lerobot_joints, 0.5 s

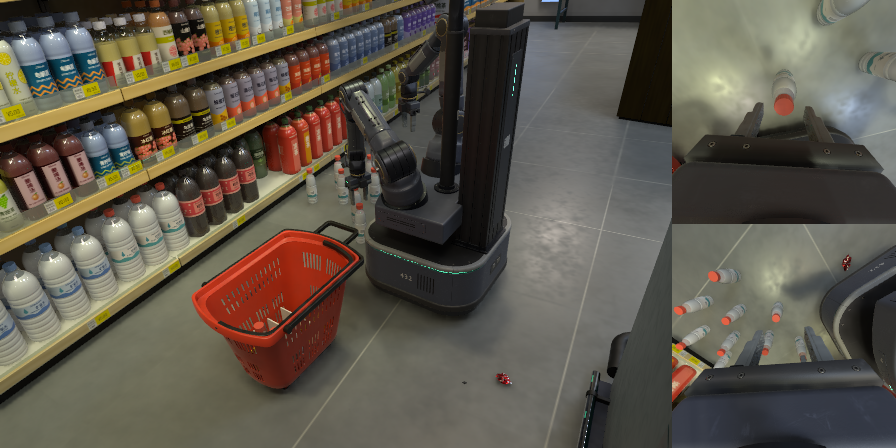R joints -56 12 -81 121 -8 48 100, 321 -340 482, 0 -1 -100, -87 50 0, 58. L joints -36 75 -8 91 -20 26 32, 407 -56 223, -1 1 -100, -34 -94 0, 58. Torso joints 32. Base. Camera -654 1373 1198, 55 -65 -52, -79 -61 -8
{"right_j1.pos": -55.5, "right_j2.pos": 12.4, "right_j3.pos": -81.5, "right_j4.pos": 121.4, "right_j5.pos": -8.3, "right_j6.pos": 48.2, "right_j7.pos": 100.3, "right_grip.pos": 53, "left_j1.pos": -36.0, "left_j2.pos": 75.5, "left_j3.pos": -8.4, "left_j4.pos": 91.4, "left_j5.pos": -20.1, "left_j6.pos": 26.1, "left_j7.pos": 32.2, "left_grip.pos": 53, "t1.pos": 31.8, "forward.pos": 0.0, "left.pos": 0.0, "turn_left.pos": 0.0}

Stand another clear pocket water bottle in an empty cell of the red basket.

{"right_j1.pos": -55.5, "right_j2.pos": 12.4, "right_j3.pos": -81.5, "right_j4.pos": 121.5, "right_j5.pos": -8.3, "right_j6.pos": 48.2, "right_j7.pos": 100.3, "right_grip.pos": 53, "left_j1.pos": -35.6, "left_j2.pos": 80.1, "left_j3.pos": -9.3, "left_j4.pos": 89.3, "left_j5.pos": -20.4, "left_j6.pos": 23.2, "left_j7.pos": 32.7, "left_grip.pos": 23, "t1.pos": 32.0, "forward.pos": -0.1, "left.pos": 0.1, "turn_left.pos": 0.0}
